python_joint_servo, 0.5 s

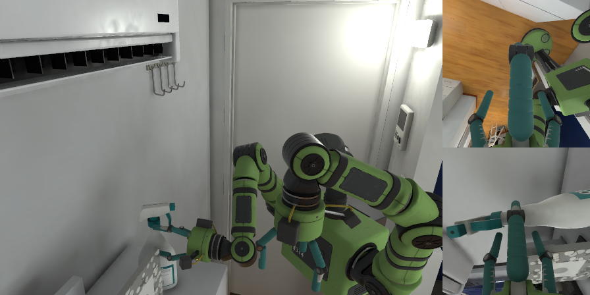R joints 146 -6 -136 102 -107 99 16, 554 -133 182, 71 -70 0, -28 -28 -92, 70. L joints 162 21 -138 61 -30 115 -155, 404 213 284, 0 0 -100, 0 -100 0, 102. Torso joints 810. Camera 747 557 707, -45 -82 -36, -88 48 1
right.servo_j([2.541, -0.105, -2.369, 1.778, -1.875, 1.731, 0.280])
right.gripper.move(0.070)
left.servo_j([2.832, 0.358, -2.412, 1.067, -0.523, 2.010, -2.711])
left.gripper.move(0.102)
torso.move(0.810)

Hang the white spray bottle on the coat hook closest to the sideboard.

right.servo_j([2.435, -0.170, -2.431, 1.521, -1.801, 1.812, 0.192])
right.gripper.move(0.064)
